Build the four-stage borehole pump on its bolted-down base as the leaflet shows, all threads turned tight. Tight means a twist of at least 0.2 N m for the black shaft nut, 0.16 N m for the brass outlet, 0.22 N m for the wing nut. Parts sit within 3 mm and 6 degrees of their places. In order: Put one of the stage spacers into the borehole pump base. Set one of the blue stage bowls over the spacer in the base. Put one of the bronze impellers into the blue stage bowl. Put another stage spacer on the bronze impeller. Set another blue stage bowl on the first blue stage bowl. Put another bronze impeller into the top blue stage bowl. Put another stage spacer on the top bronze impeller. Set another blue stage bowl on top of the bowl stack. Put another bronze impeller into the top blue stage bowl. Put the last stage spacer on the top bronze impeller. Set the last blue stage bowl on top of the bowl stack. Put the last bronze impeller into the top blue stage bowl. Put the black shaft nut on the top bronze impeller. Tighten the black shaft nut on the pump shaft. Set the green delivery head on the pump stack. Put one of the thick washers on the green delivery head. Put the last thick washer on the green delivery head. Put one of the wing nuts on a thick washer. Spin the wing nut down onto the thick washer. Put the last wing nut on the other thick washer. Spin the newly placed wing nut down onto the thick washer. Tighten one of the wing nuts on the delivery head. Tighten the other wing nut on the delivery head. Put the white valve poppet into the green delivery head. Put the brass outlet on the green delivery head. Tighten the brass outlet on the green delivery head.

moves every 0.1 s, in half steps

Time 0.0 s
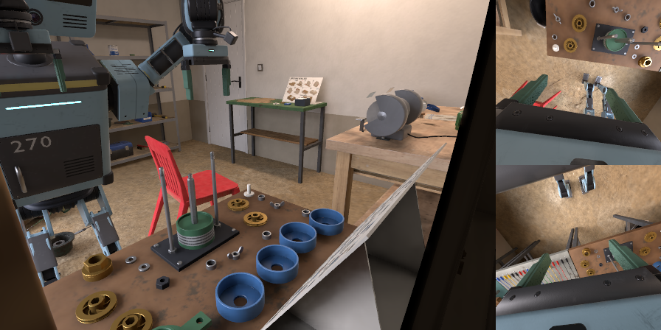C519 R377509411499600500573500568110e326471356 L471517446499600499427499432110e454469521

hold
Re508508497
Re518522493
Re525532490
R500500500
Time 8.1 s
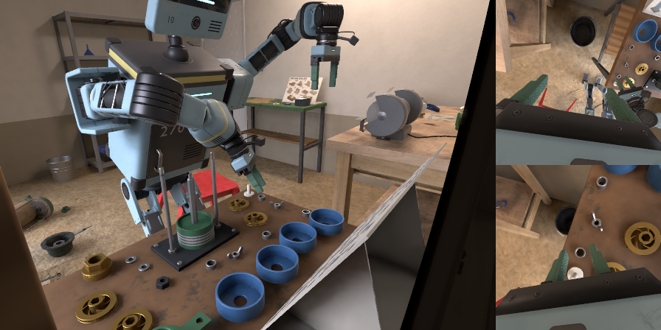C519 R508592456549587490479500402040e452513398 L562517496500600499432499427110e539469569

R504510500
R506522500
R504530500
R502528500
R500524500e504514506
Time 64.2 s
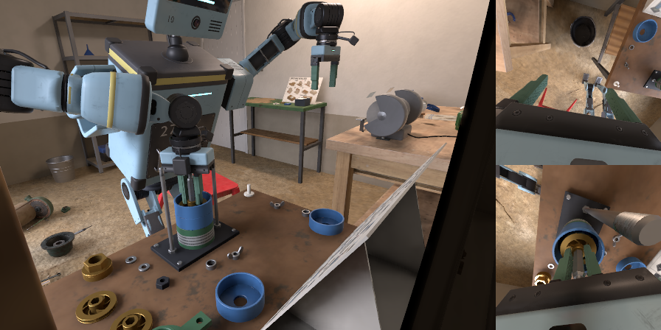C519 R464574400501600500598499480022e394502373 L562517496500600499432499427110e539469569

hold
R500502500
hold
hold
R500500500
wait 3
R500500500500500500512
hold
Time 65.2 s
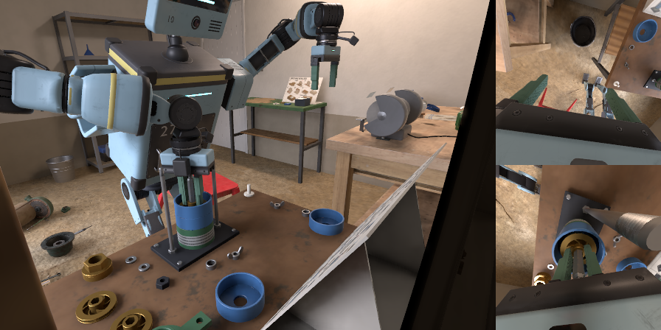C519 R464575400500600500598500480031e394502373 L562517496500600499432499427110e539469569

hold
hold
R500494500
R500478500
R502452500500500500506
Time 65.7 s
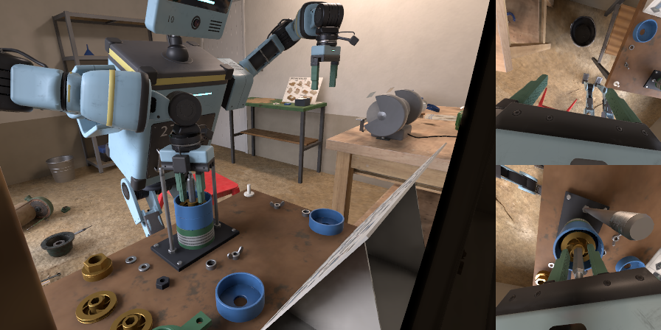C519 R464571400500600500598500480034e394501373 L562517496500600499432499427110e539469569

R504418502500496500500
R510392505500494500500e497454512
R521384511500494500500e511444517
R533396516500492500500e531448520
R545420519500492500500
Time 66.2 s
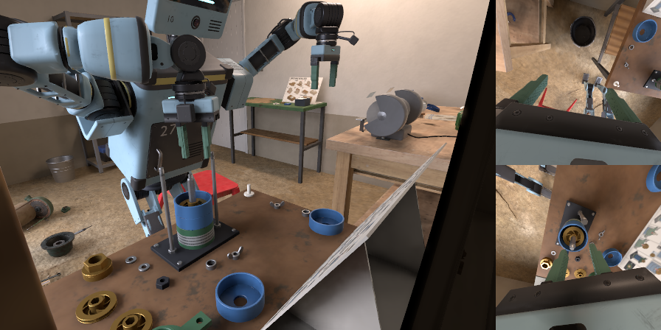C519 R469544403501600500599499486040e395489377 L562517496500600499432499427110e539469569

R558454524500494500500
R572482529500492500500
R587510534500492500500
R599534541500490500500e604502531
R609548545498488500500
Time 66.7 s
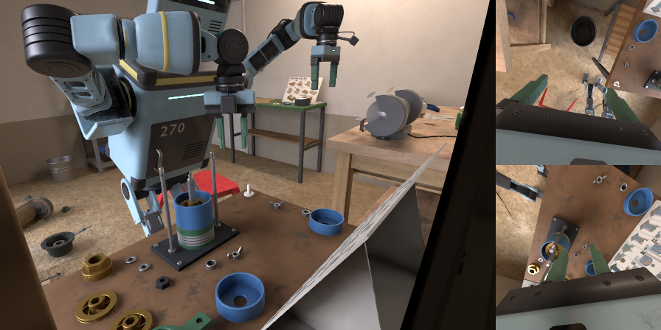C519 R492545412500600500600500494040e417486383 L562517496500600499432499427110e539469569

R609554545498488500500
R609558545500488498500
R605564543500488498500
R603572543500488498500e596548560
R599578539498488498500e589552566 Le500498500
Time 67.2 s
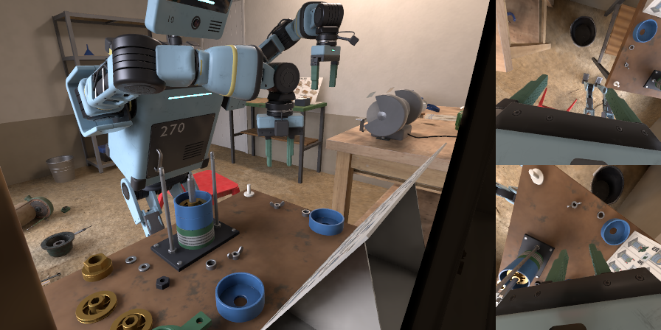C519 R520561423499600501600501505040e446496396 L562517496500600499432499427110e539469569

R593586536498488498500e581560571
R580598533500490498500
R566602526500490498500
R545600517498492498500
R527582508
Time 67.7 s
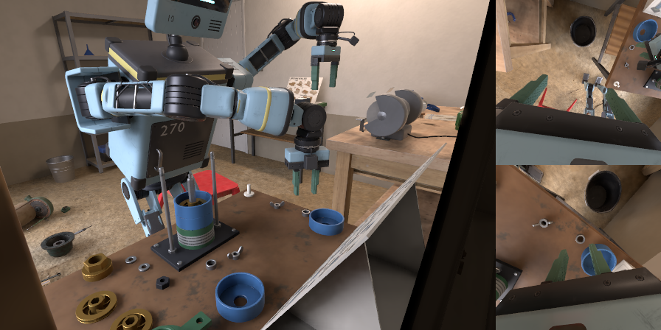C519 R537587431499600500599501513040e463515414 L562517496500600499432499427110e539469569

R512558501500498498500
R504536498500498498500
hold
hold
hold
R500512498
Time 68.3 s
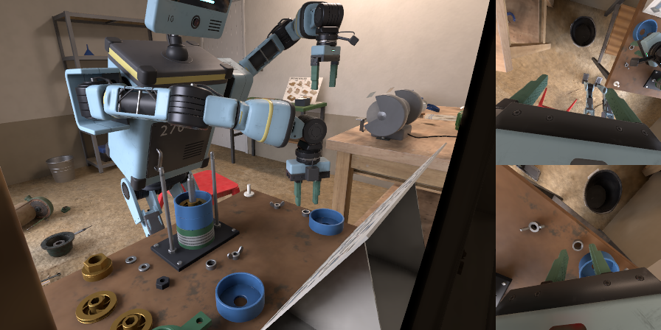C519 R538593431500600500599500514040e465520416 L562517496500600499432499427110e539469569

R500526496
R500534498
R500530500
R500524500
R500520500500500500472
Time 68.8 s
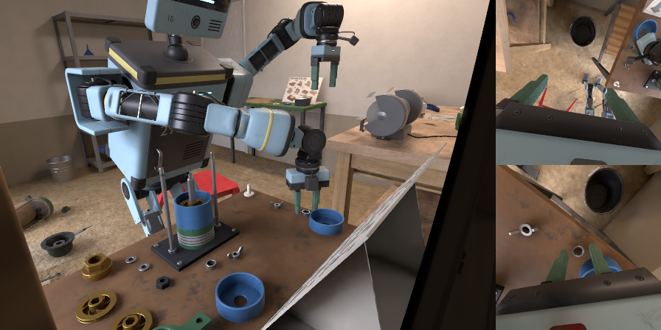C519 R538600430500600500599500514040e465525418 L562517496500600499432499427110e539469569

R500512500
hold
hold
R500498500
R500482498
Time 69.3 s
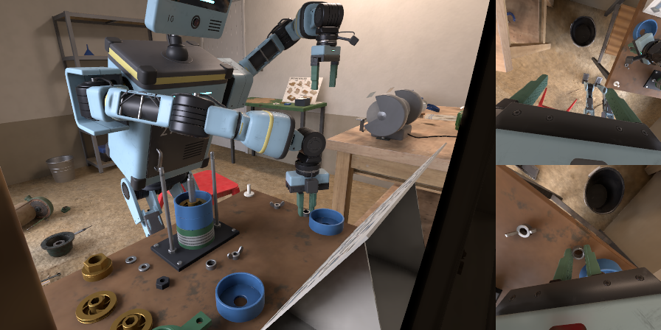C519 R538601431500600500599500514022e465526418 L562517496500600499432499427110e539469569

R496460498
R479430493
R461410485
R442400474
R424402469e437418426
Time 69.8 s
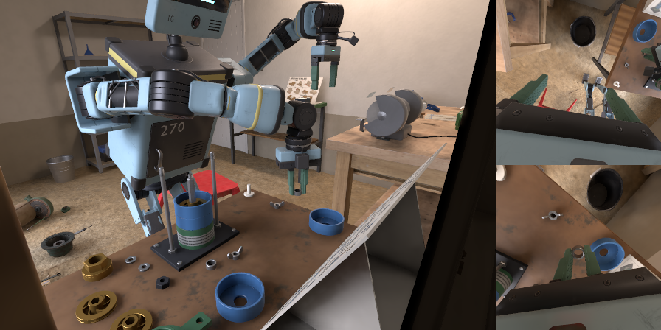C519 R529580427501600500599499514022e458512406 L562517496500600499432499427110e539469569

R413406466
R407412464
R405416462
R401422459
R399424457
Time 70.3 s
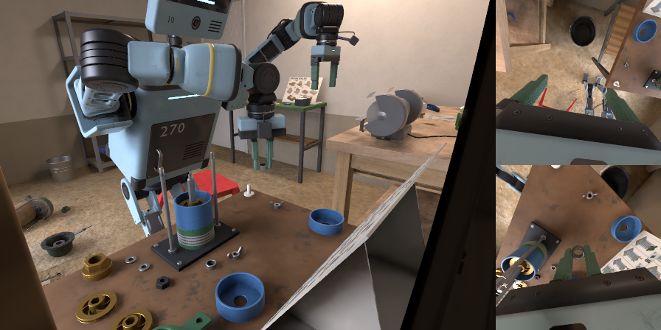C519 R507559418501600500599499514022e436494389 L562517496500600499432499427110e539469569

R397428457e399460459
R395430457500500504500e395462467
R395432459e394472471
R399442459e394484475
R407460460e400494481
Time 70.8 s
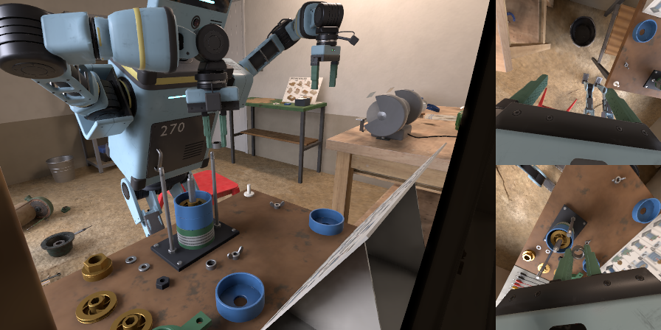C519 R477540406501600500599499514022e407486380 L562517496500600499432499427110e539469569

R422488467
R438512474
R459542483
R473560488
R485554493
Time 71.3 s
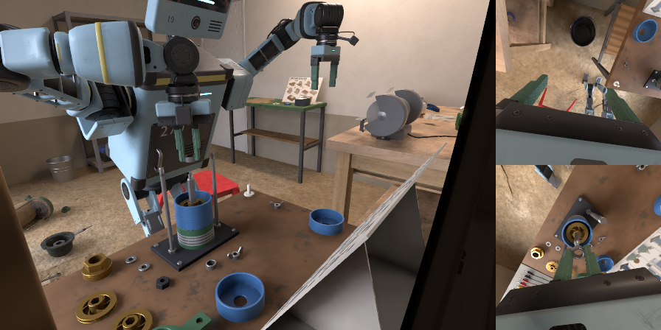C519 R464549400500600500599500514022e392492376 L562517496500600499432499427110e539469569

R494536496
R500518500
hold
hold
hold
R500508500
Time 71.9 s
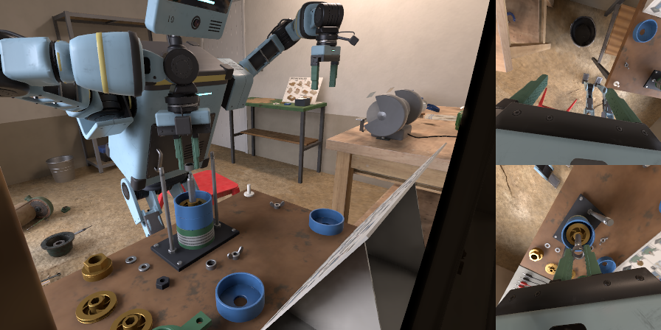C519 R464552400500600500599500514022e392494375 L562517496500600499432499427110e539469569

R498518500500500498500e498502500
R498522500
R500520498
R500520498
R500520500
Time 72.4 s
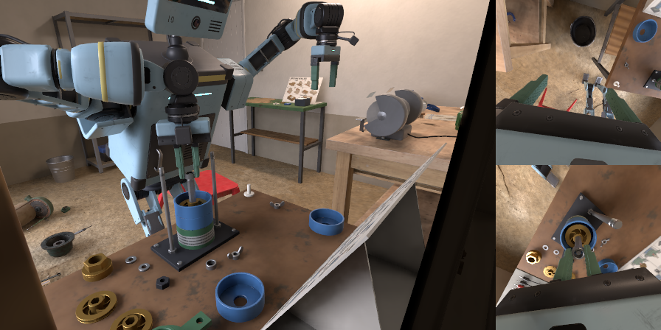C519 R464558400501600499599499514022e391496374 L562517496500600499432499427110e539469569

R500526502
R500534500
R500544500
R500552500
R500544500
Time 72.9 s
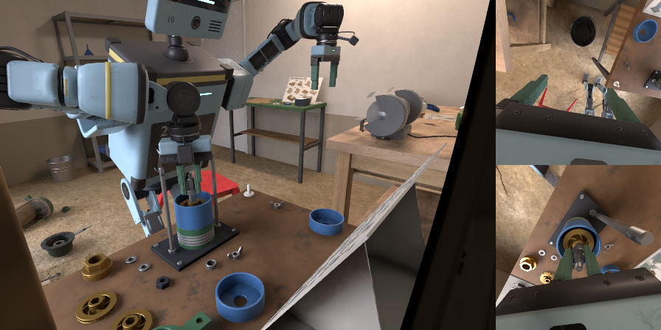C519 R463569400500600500599500514022e393501373 L562517496500600499432499427110e539469569

R500528500e506506500
R500518500
R500512500
R500508500
hold
hold
R500500500
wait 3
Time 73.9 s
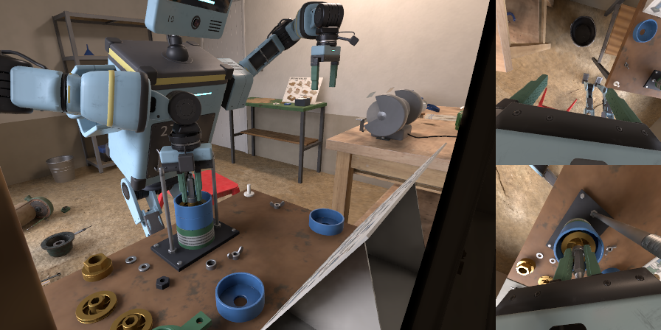C519 R464572400501600499599499514022e393502373 L562517496500600499432499427110e539469569

R500500500500500500511
hold
hold
hold
R500494500
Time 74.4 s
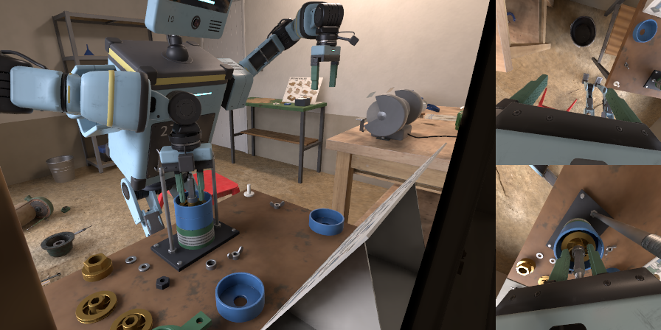C519 R464572400501600499599499514033e393502373 L562517496500600499432499427110e539469569

R500480500
R500458500500500500540
R500428500500500500540
R502406498500500500540
R504402494500500500540e493456513
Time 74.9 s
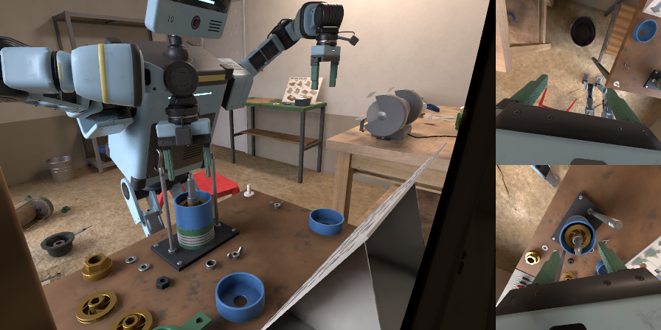C519 R464555400501600499599499514079e391497374 L562517496500600499432499427110e539469569

R507414487500500500532
R516436475
R525464460
R536490441
R545512427
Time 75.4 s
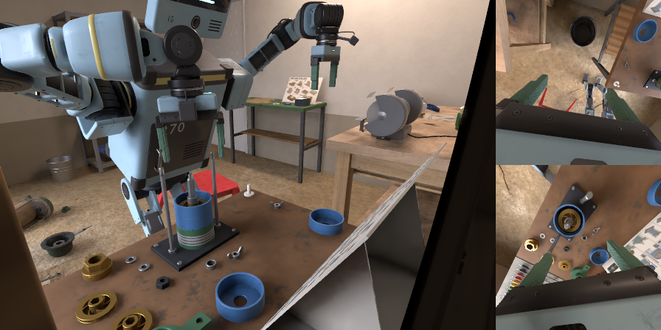C519 R470544389501600500599499514104e393492376 L562517496500600499432499427110e539469569

R552532414e542512499
R558548406498500500500
R558558406498500500500
R556568410
R552578414
